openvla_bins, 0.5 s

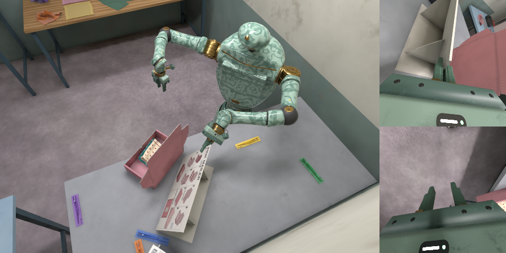R -179 -248 1423, -2 54 84, 72 59 -37, 39. L 69 125 1153, -55 82 13, -82 -51 -28, 3. Base. Camera 2039, 1 -55 -84

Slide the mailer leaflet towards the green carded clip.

128 128 128 128 128 128 90 152 126 129 128 131 133 10 128 128 128
